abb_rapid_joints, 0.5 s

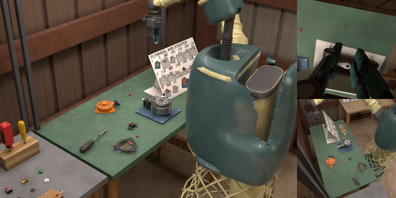R joints 148 42 4 87 -42 -62 16, 745 -587 291, -1 0 -100, -26 -97 0, 28. Torso joints 708. Base. Camera -496 1527 1279, 45 -74 -50, -85 -52 0
MoveAbsJ [147.5,41.9,3.6,87.0,-42.3,-62.5,15.7], vmax, fine, tool0;
g_MoveTo 28.0;
Set_torso [708.0];
Set_base [0.0,0.0,0.0];

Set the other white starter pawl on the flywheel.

MoveAbsJ [150.6,43.2,12.2,92.3,-47.6,-68.3,-13.7], vmax, fine, tool0;
g_MoveTo 23.1;
Set_base [0.1,0.0,0.0];
